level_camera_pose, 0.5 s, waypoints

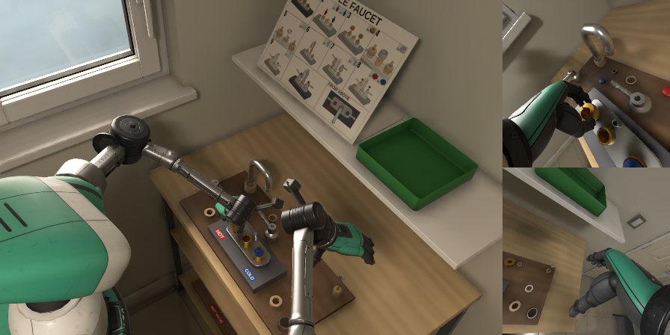R 200 909 597, 0 100 0, 95 0 31, 96, tips 15 -12 123, 21 106 124, 4 106 125, -13 107 122, -28 104 102. L -21 1150 861, 1 100 0, 27 0 -96, 29, tips 15 -26 124, 24 -70 125, 5 -69 125, -9 -40 61, -20 -39 55. Base. Camera 1237, 1 73 69, 100 -2 0
R550727399500600500595500531096t500500500i500500500m500500500r500500500l500500500 L495787465501600500527500404029t500500500i500500500m500500500r500500500l500500500 B500500500

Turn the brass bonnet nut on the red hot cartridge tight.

L495788466501600499427500431014t504465486i497520494m500520492r500499497l500498497
